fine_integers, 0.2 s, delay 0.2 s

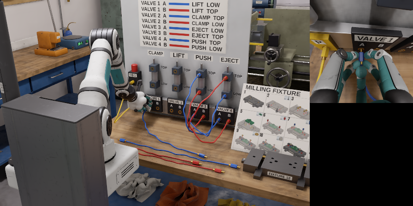R 778 221 62, 72 -7 -69, -56 -65 -52, 21, tips 0 -24 147, 23 -7 147, 6 9 145, 12 -17 93, -10 -3 145. Base. Camera -719 -664 799, 81 45 -38, 47 -88 -3
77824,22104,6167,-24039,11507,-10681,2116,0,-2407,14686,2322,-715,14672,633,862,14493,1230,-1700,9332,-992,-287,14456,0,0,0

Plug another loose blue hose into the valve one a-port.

78451,22198,6328,-24023,11515,-10688,605,0,-2445,14636,2336,-677,14663,-200,110,13822,1204,-1674,9395,49,177,13800,5,2,1
